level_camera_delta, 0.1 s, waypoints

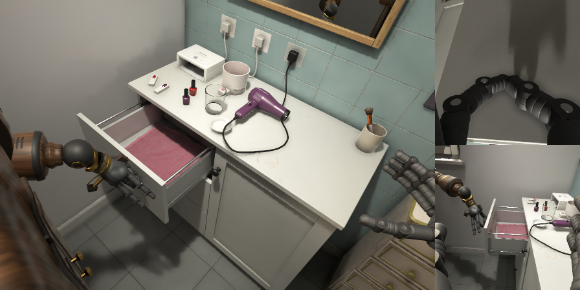R 334 378 278, -78 -1 62, 62 -14 78, 126, tips 0 -75 145, 23 74 147, 0 74 147, -23 74 147. L -196 747 541, 50 82 29, -50 0 87, 0, tips 0 6 142, 23 -89 140, 0 -4 145, -23 -91 138. Camera 1503, 7 72 69, 100 -9 0

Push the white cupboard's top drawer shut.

R501500500500500500500i500500500m500500500r500500500 L562499572506500490506t500509503i500488490m500494503r500488490
